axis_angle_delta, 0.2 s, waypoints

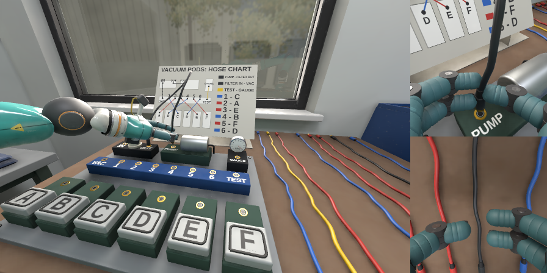R 324 -496 54, -2 0 -100, -21 -98 1, 14, tips 0 -16 129, 12 15 130, -12 15 130. L 602 99 90, 64 -65 -40, -72 -69 -4, 2, tips 0 12 129, 12 -5 132, -12 -9 131. Base. Head 0 23. Camera 201 0 251, 92 0 -39, 0 -100 0

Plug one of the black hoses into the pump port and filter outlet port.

right position: 0.0 0.0 0.0; gripper: 1.5; thumb: 0.0 0.0 0.0; index: 0.0 0.0 0.0; middle: 0.0 0.0 0.0
left position: 0.0 0.0 -0.7; rotation: 0.35 0.94 0.00 0.4; gripper: 0.0; thumb: 0.0 -0.8 -0.5; index: 0.0 0.9 -0.6; middle: 0.0 0.8 -0.5
base: 0.0 0.0 0.0
